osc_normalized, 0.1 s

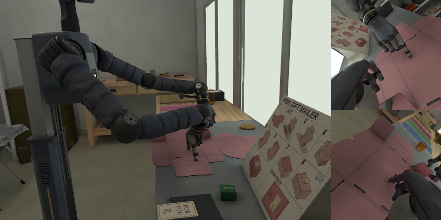R 511 -82 13, 1 -2 -100, -12 99 -2, 70, tips 15 -9 123, 15 109 122, 6 43 74, -10 40 66, -22 40 59. L 588 72 58, 1 -8 -100, -3 100 -8, 27, tips 16 -19 106, 16 -77 108, 6 -43 74, -10 -41 66, -21 -39 59. Base. Camera 381 -1100 442, 3 97 -22, 100 -4 -6

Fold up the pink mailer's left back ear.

[0.000, 0.000, 0.000, 0.000, 0.000, 0.000, -0.15, 0.000, 0.000, 0.000, 0.000, -0.011, 0.006, 0.000, 0.000, 0.000, 0.000, 0.000, 0.000, 0.000, 0.000, 0.000, 0.003, -0.049, -0.056, 0.000, 0.000, 0.000, 0.43, 0.000, 0.000, 0.000, 0.000, 0.000, 0.000, 0.000, 0.000, 0.000, 0.000, 0.000, 0.000, 0.000, 0.000, 0.000, 0.000, 0.000, 0.000]
